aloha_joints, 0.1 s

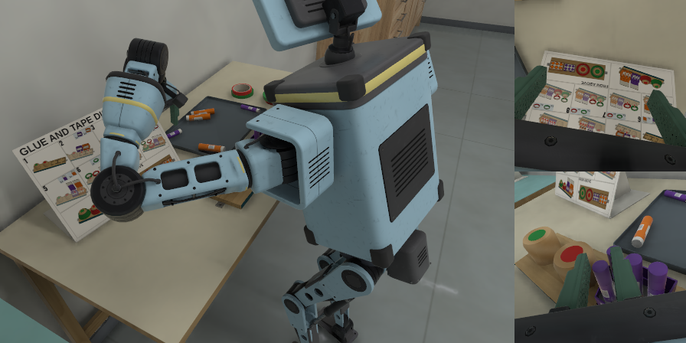R joints 81 62 -97 141 -17 -23 -103, 369 -65 130, 49 83 -27, 86 -51 0, 24. L joints 102 67 -47 123 97 -115 55, 394 341 307, 20 1 -98, 0 100 1, 110. Torso joints 456. Base. Camera -361 750 833, 54 -55 -64, -73 -68 -3
[1.789, 1.162, -0.823, 2.145, 1.694, -2.015, 0.955, 1.00, 1.410, 1.082, -1.689, 2.458, -0.289, -0.409, -1.803, 0.21, 0.456, 0.000, 0.000, 0.000]

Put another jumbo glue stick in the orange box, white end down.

[1.788, 1.163, -0.824, 2.142, 1.693, -2.014, 0.952, 1.00, 1.679, 1.043, -1.812, 2.457, 0.012, -0.456, -1.893, 0.21, 0.456, 0.000, 0.000, 0.000]
